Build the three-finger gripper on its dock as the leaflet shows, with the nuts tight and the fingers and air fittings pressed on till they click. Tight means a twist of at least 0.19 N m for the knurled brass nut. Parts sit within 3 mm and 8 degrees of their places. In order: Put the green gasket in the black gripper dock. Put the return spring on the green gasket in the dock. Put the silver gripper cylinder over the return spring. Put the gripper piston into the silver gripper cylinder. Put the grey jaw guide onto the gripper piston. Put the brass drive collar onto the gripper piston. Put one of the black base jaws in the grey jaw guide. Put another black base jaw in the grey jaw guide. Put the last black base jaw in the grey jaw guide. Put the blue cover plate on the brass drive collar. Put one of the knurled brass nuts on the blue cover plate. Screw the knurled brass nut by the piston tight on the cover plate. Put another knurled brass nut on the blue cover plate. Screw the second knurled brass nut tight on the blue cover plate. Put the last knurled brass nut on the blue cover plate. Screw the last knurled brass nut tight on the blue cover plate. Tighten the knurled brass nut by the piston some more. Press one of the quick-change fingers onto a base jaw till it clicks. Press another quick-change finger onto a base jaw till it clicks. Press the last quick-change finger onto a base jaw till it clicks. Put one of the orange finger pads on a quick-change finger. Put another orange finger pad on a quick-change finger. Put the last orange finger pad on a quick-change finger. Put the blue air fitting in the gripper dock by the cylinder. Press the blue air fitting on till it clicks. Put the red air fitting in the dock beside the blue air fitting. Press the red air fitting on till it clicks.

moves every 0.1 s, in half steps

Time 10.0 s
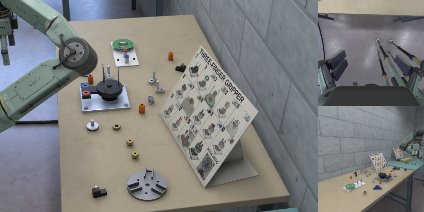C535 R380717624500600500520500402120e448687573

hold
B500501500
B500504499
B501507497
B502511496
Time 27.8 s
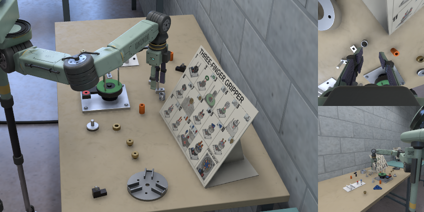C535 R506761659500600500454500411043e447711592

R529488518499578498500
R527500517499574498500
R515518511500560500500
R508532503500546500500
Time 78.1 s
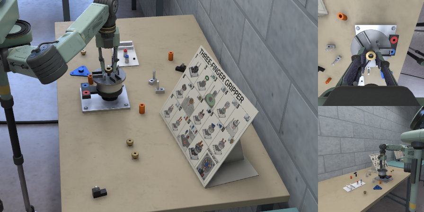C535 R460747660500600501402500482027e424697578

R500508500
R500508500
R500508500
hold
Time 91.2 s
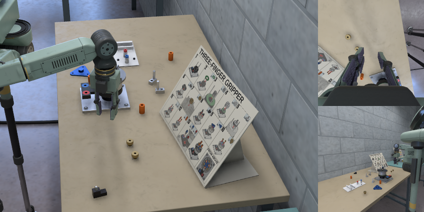C535 R465746586500600500404500527037e380702563

R496516408499538498500
R495516407500538500500
R494516405498540501500
R495514407498540501500
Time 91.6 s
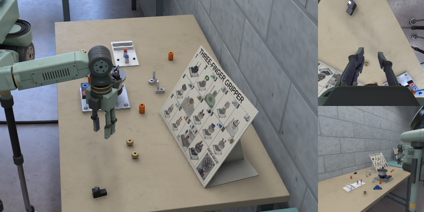C535 R463750567500600500415500552037e375704562

R495516407500538500500
R495516407499538498500
R496518408497538499500
R495520407497540499500
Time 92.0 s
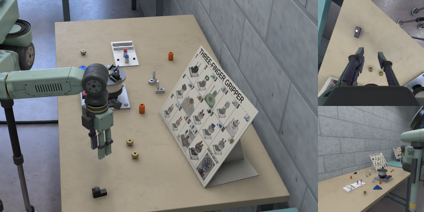C535 R462753548500600500432500573037e374706562

R496524410498538501500
R495532413498538501500
R499540435499534498500
R498546455499530498500
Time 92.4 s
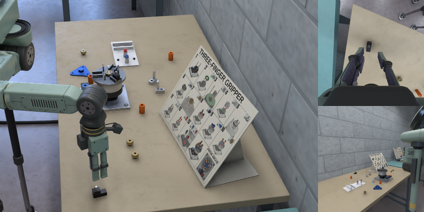C535 R462760532500600501453499589037e377709561

R500542478497522499500
R501536493498516501500
R500524500498510501500
R500512500
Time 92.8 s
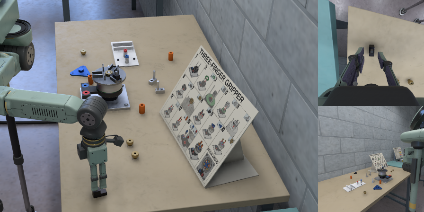C535 R462767530500600500463500593037e377712560

R500504500
hold
hold
hold
R496524502500502500500
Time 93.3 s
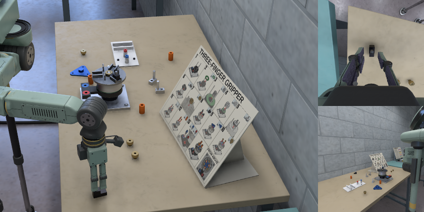C535 R462767530500600500463500593037e377713560

R494548502
R496550502
R500530500
R500514500
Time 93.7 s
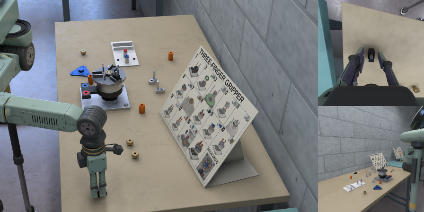C535 R461775530500600500464500593037e375716559

R498508501
R500504500
hold
R500500500500500500472
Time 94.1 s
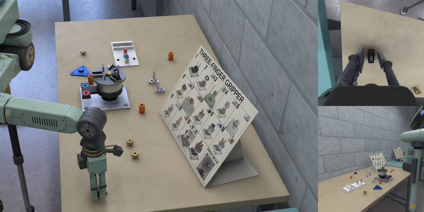C535 R461776530500600500464500593037e375717559

hold
hold
hold
hold
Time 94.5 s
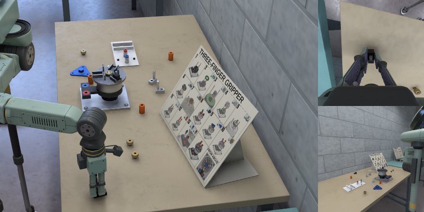C535 R461776531500600500464500593018e375717559

hold
hold
hold
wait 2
R500484504
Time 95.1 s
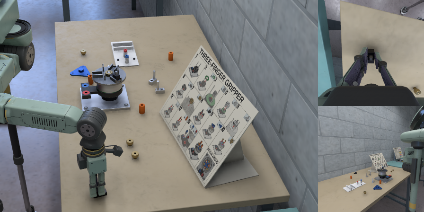C535 R461776530500600500464500593017e375717559

R499466513
R497460543500502500500
R492464573
R491468595500504500500
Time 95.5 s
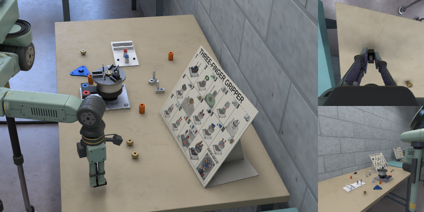C535 R460770538500600499464501593017e372713560

R490466604502504499500
R491464606503504501500
R491464611503504501500
R490464609503504501500
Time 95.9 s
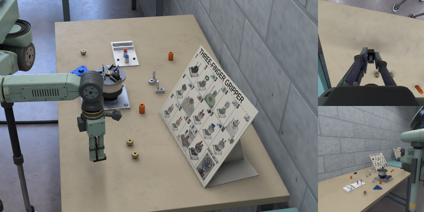C535 R458763560500600499467501594017e368707562

R489466607502504499500
R490464609502506499500
R490464609
R492464610503504501500
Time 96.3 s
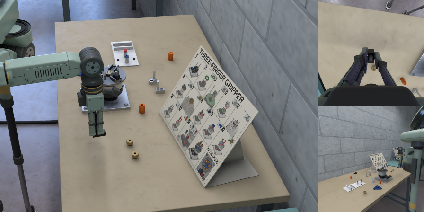C535 R456756582501600499470501595017e367700564

R492466608503504501500
R491466606503504501500e534496498
R491464606501504502500e542498497
R491466606501504502500
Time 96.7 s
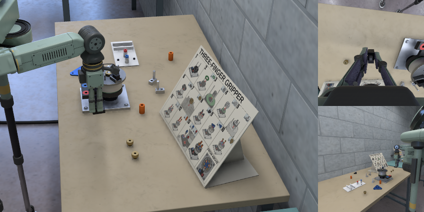C535 R454749604500600499473501596017e373697565

R491464611503504501500e551478508
R491464611502504499500e561488505
R492464608502504499500e576496505
R492466608503504501500e583490510
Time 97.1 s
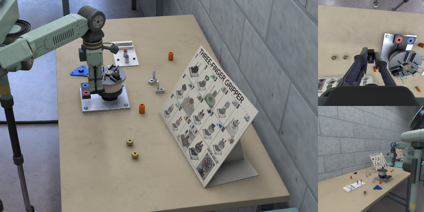C535 R452742626500600499476501597017e385693566

R491468611503504501500e590488518
R492472608502504499500e596488526
R492478608502504499500e605496531
R492496595501504502500e590492533
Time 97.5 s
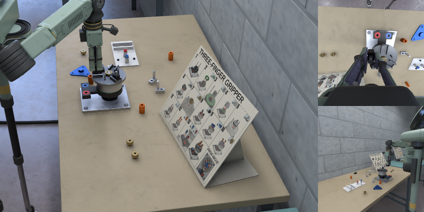C535 R450736648500600500479501598017e404691572

R494514572501504502500e575504527
R496528541e557526511
R498532516502502499500e532534497
R501526502
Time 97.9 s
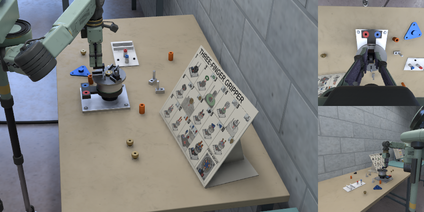C535 R449741658500600500481500598017e416694575

R500514500
hold
hold
hold
R500504500
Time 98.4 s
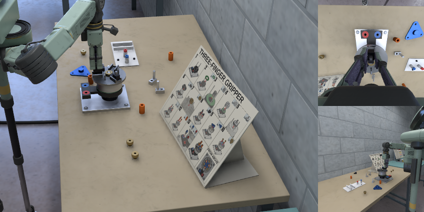C535 R449743658500600500481500598017e417695575

R501510502501498497500
R499514503
R500510500
R500510500
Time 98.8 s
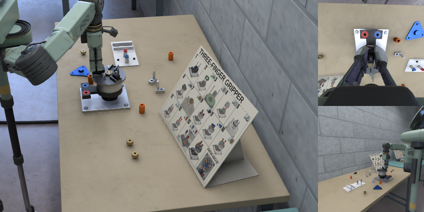C535 R449745658501600500480500598017e417696574

R500508500
R501508502
R503510501
R503514501
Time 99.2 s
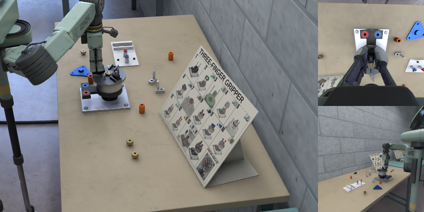C535 R449745658501600500480500598017e417696574

R502516499
R497510499
R497506499
R498506501
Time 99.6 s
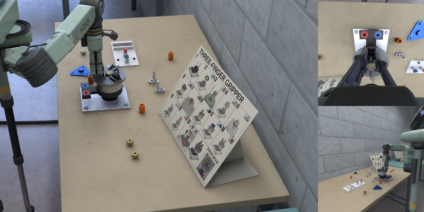C535 R449748658501600500480500598017e417697574

R498506501
hold
hold
R500502500500500500510
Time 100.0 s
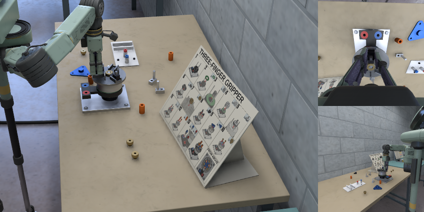C535 R449749658501600500480500598017e417697574

R500502500500500500506
hold
hold
hold
hold
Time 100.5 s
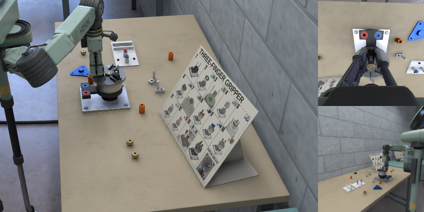C535 R449749658501600500480500598023e417697574

R500488500
R500474500
R500462500
R502456499500504500500
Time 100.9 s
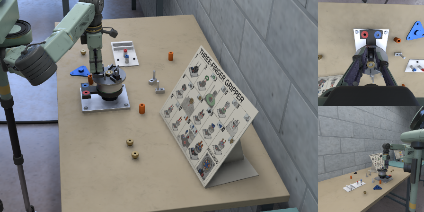C535 R449744658501600500480500598023e416696574

R516458502500514500500
R535466505501528502500e510474519
R563482510501542502500e541496524
R583496512500550500500e551496533
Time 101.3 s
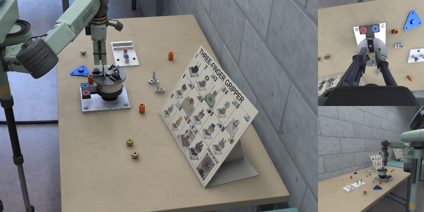C535 R455737659501600501498499600023e419692577

R598506515500554500500e559504536
R604508514499558498500e560506539
R607512515499560498500e557502541
R605512516499560498500e557506543
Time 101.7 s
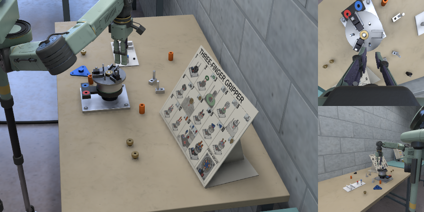C535 R476739662500600500537500593023e431692585

R605510516499560498500e560518544
R607514515499560498500e557516547
R607516515499560498500
R605514516501560497500
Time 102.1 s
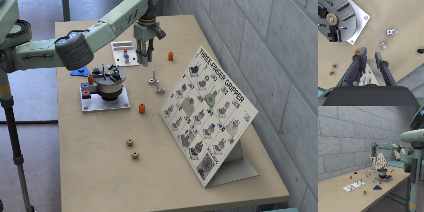C535 R498741665499600500572501569023e443695596

R605514516501560497500
R604516514501560497500
R593518515499554498500
R579520512499546498500
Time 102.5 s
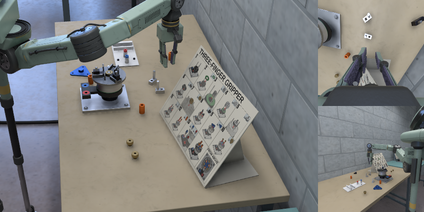C535 R518744668499600500594501535023e452695608

R553522508498534496500
R532524504500524496500
R513520501501514497500
R504514500499508498500
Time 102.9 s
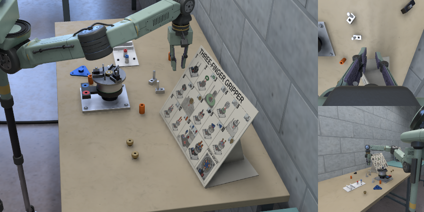C535 R525749669500600500599500517023e455698613

hold
hold
hold
hold
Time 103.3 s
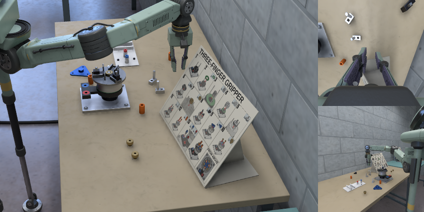C535 R526749670500600500599500515023e455698613

B500504500
B500511500
B500520500
B499527499
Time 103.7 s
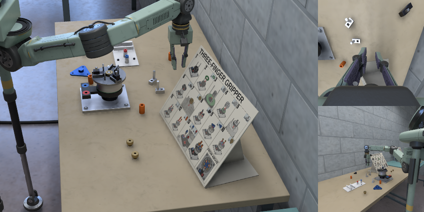C535 R526749675500600500599500515023e456698617

B499533499
B499538499
B499541500
B499541499
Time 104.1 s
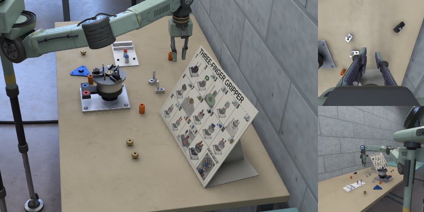C535 R527750690500600500599500515023e456698632

B500539499
B500536499
B499531500
B499524500
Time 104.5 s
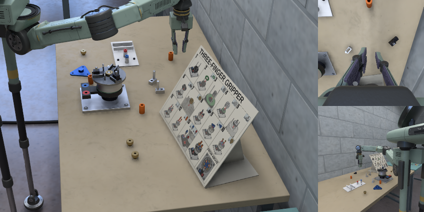C535 R527750704500600499599500515023e457698646

B500518500
B500509500
hold
hold
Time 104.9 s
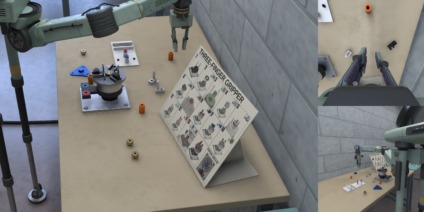C535 R528749707500600499599500515023e457698651

hold
hold
hold
hold
R502500499500502500514
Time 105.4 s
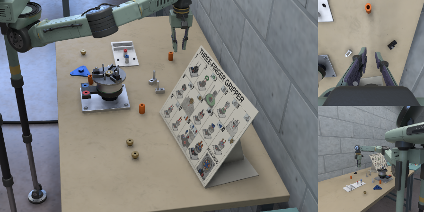C535 R527749707500600500599500515023e457698651

R509504501500508500500
R518510501500514500500
R529516501500524500500
R538520501500530500500
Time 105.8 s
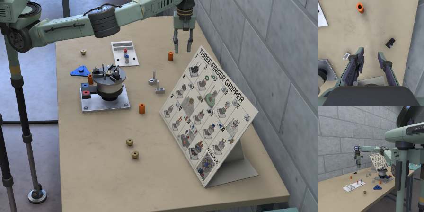C535 R532752707500600500600500502037e459699654

R543524503500536500500
R545526503500538500500
R546526502500540500500
R548528501499542498500
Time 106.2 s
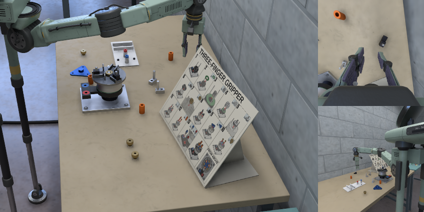C535 R541757708499600500597501475037e463703662

R546528502499540498500
R544530501501538497500
R536530502501536497500
R527530502499532498500
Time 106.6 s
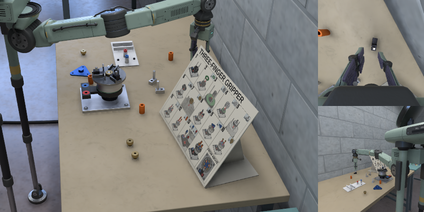C535 R549763708500600500587500450037e467708670

R513524501500522500500
R506518499500516500500
R502512499
R500508500499504498500
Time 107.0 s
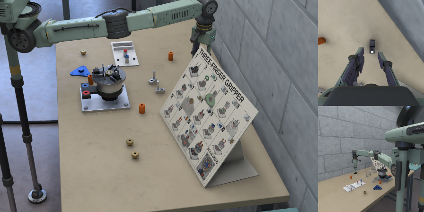C535 R551767708500600500581500442037e468711673

hold
hold
hold
hold
R504526500500502500500
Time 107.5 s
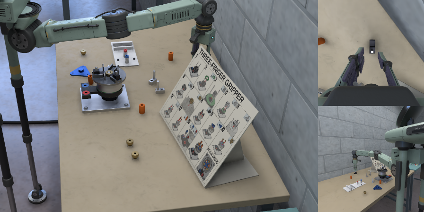C535 R551767708500600500581500441037e468711672

R506548499500504500500
R506550499
R503530501
R500514500
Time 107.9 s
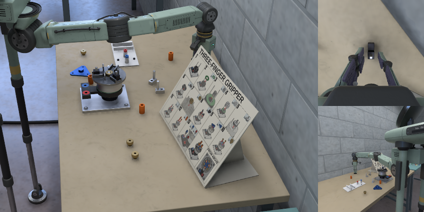C535 R552775708500600500580500440037e469715672

R500508500
hold
hold
R500500500500500500472
